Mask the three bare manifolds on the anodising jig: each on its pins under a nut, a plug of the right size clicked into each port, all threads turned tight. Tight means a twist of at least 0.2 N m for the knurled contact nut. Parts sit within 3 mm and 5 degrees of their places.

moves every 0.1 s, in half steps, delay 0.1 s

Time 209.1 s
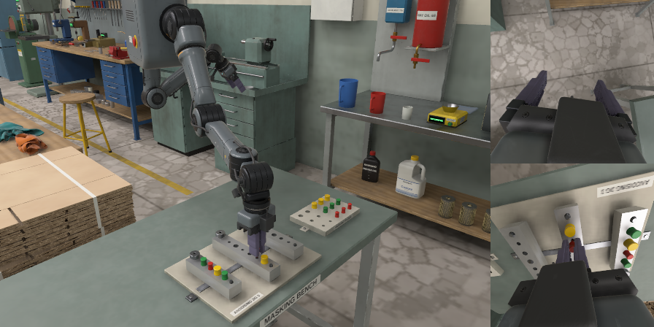C524 R504661476500600501429500430011e470595559 L491613750551582525543500410094e395612708

R500510502
R500504500
hold
hold
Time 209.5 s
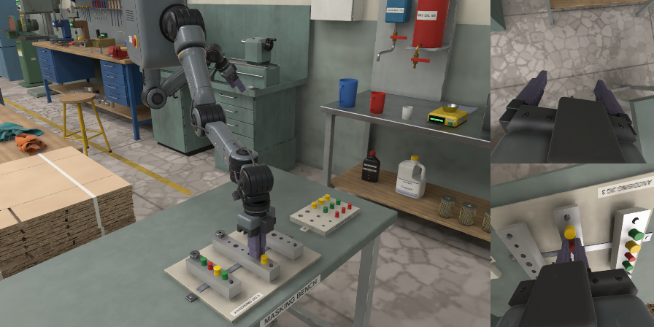C524 R504663476500600500429500430011e470595559 L491613750551582525543500410094e395612708

R498512504
R498524508
R494532514
R492540520
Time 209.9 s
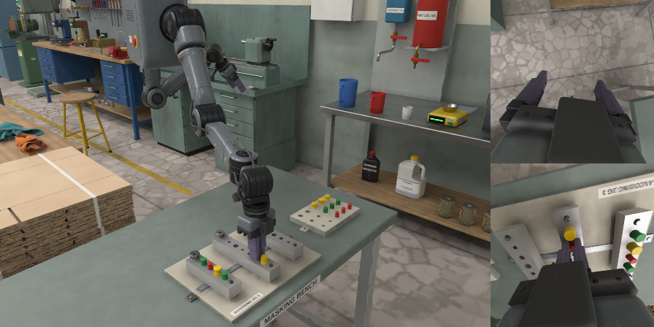C524 R504664476500600499429499430011e470595559 L491613750551582525543500410094e395612708

R492544522
R492540520
R496518510
R500498500
